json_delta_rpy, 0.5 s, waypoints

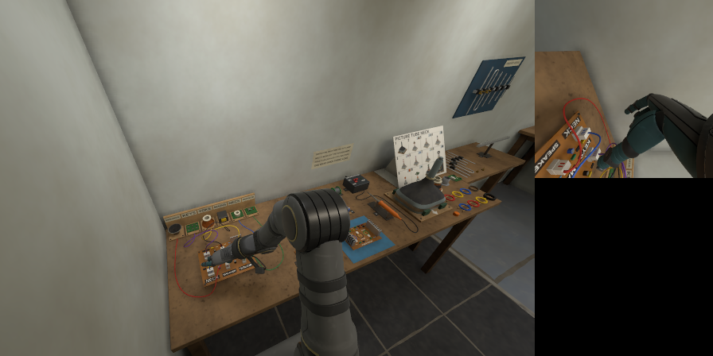R 466 122 894, 52 20 -83, -2 98 22, 54, tips 13 -6 104, 13 85 105, 6 36 62. Base. Camera 20 125 1544, 74 -31 -59, -39 -92 0

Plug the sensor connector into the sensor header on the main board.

{"arm": {"position": {"x": -9.3, "y": -73.5, "z": 50.9}, "rotation": {"roll": -12.0, "pitch": -16.3, "yaw": -1.5}, "grip": 0.75, "thumb": {"thumb_x": 0.0, "thumb_y": -4.7, "thumb_z": -1.5}, "index": {"index_x": 0.1, "index_y": 4.0, "index_z": -1.2}, "middle": {"middle_x": 0.0, "middle_y": 0.0, "middle_z": -0.6}}, "base": {"forward": 0.1, "left": 0.0, "turn_left": 0.0}}
